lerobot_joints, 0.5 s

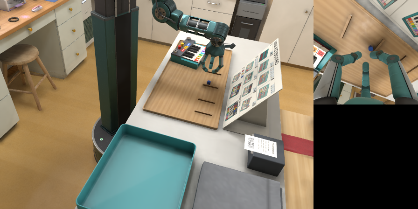R joints -16 11 80 40 -98 82, 390 166 869, -1 1 -100, 46 -89 -2, 25, tips 0 -21 153, 18 10 152, -18 11 152. Torso joints 827. Base. Camera 887 -881 1575, -47 60 -65, 75 66 7
{"j1.pos": -16.1, "j2.pos": 10.5, "j3.pos": 79.8, "j4.pos": 40.5, "j5.pos": -97.6, "j6.pos": 82.0, "grip.pos": 17, "thumb_x.pos": 0.0, "thumb_y.pos": -20.7, "thumb_z.pos": 152.6, "index_x.pos": 17.9, "index_y.pos": 10.3, "index_z.pos": 152.1, "middle_x.pos": -18.2, "middle_y.pos": 10.5, "middle_z.pos": 152.3, "t1.pos": 826.9, "forward.pos": 0.0, "left.pos": 0.0, "turn_left.pos": 0.0}

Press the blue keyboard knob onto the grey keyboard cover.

{"j1.pos": -14.4, "j2.pos": 13.9, "j3.pos": 69.9, "j4.pos": 39.3, "j5.pos": -93.4, "j6.pos": 76.5, "grip.pos": 17, "thumb_x.pos": 0.0, "thumb_y.pos": -20.6, "thumb_z.pos": 152.6, "index_x.pos": 18.2, "index_y.pos": 10.4, "index_z.pos": 152.2, "middle_x.pos": -17.7, "middle_y.pos": 10.1, "middle_z.pos": 151.7, "t1.pos": 826.9, "forward.pos": 0.0, "left.pos": 0.0, "turn_left.pos": 0.0}
